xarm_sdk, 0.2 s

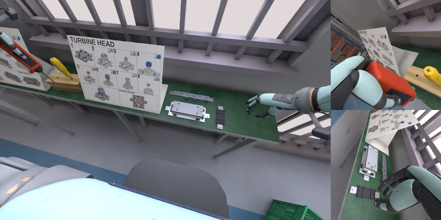R 400 -217 941, 0 0 -100, 50 86 0, 14, tips 13 27 105, 20 53 105, 6 53 105. L 401 648 1046, 1 0 -100, -32 -95 -1, 36, tips 12 -14 104, 17 -62 105, 3 -63 105. Base. Head 14 52. Camera 145 19 1320, 46 15 -87, 24 -97 -4
right.set_servo_cartesian([400.2, -216.9, 941.4, 179.9, 0.0, 149.8])
right.set_gripper_position(143)
right.move_thumb(12.7, 26.5, 104.6)
right.move_index(20.3, 52.7, 105.4)
right.move_middle(5.8, 52.6, 104.9)
left.set_servo_cartesian([400.7, 648.0, 1046.4, -179.7, -0.3, -18.4])
left.set_gripper_position(382)
left.move_thumb(12.4, -13.7, 104.4)
left.move_index(17.4, -62.3, 105.4)
left.move_middle(3.4, -62.9, 105.1)
base.move(0.0, 0.0, 0.0)
head.move(14.0, 52.0)

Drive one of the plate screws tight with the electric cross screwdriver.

right.set_servo_cartesian([400.0, -216.6, 942.3, 179.9, 0.1, 149.8])
right.set_gripper_position(144)
right.move_thumb(12.5, 26.4, 104.6)
right.move_index(20.3, 52.8, 105.4)
right.move_middle(5.7, 52.7, 104.8)
left.set_servo_cartesian([391.5, 621.7, 1048.3, -180.2, -0.6, -30.9])
left.set_gripper_position(225)
left.move_thumb(14.6, -40.7, 97.2)
left.move_index(16.9, -45.0, 101.1)
left.move_middle(3.7, -52.6, 102.0)
base.move(0.0, 0.1, 0.0)
